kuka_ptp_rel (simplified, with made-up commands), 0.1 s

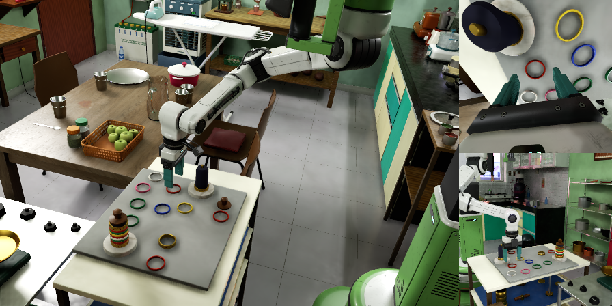R joints 43 67 -117 106 60 -74 74, 774 54 61, 0 0 -100, 0 100 0, 68. Torso joints 518. Base. Camera 335 1036 817, 22 -83 -52, -95 -30 8

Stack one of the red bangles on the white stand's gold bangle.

PTP_REL {A1 -0.21, A2 -0.53, A3 -0.27, A4 -1.01, A5 -0.35, A6 0.50, A7 -0.41}
